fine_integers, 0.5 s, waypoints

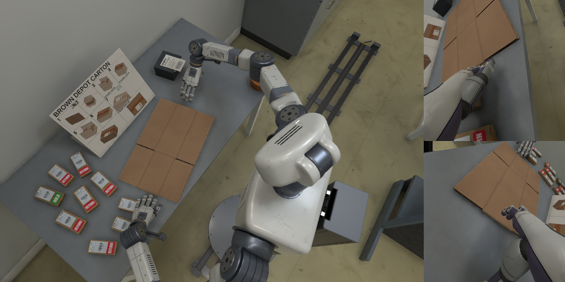R 534 -467 66, 0 -12 -99, -4 99 -12, 96, tips 15 -36 106, 21 130 107, 4 130 108, -13 130 105, -30 123 86. L 455 201 1, 6 13 -99, -27 96 11, 27, tips 55 -104 74, 26 -139 102, 4 -152 103, -17 -144 98, -40 -123 85. Base. Camera 174 244 1227, 13 -37 -92, -92 -40 3
53449,-46663,6584,-603,31336,-1887,9600,1465,-3628,10608,2135,12990,10730,421,13020,10792,-1254,13035,10482,-3021,12316,8571,45486,20141,111,-4130,30278,1889,2684,5527,-10391,7409,2644,-13908,10227,420,-15243,10304,-1734,-14447,9781,-4000,-12303,8480,0,0,0

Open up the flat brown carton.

53245,-50135,3680,-264,31355,-1882,9600,1461,-3643,10655,2130,13006,10719,424,13037,10783,-1250,13050,10473,-3094,12499,8312,47901,18356,-207,-3020,30580,1465,2925,5555,-10385,7464,2670,-14289,9729,424,-15388,10161,-1738,-14451,9775,-4025,-12301,8529,-1,-10,0
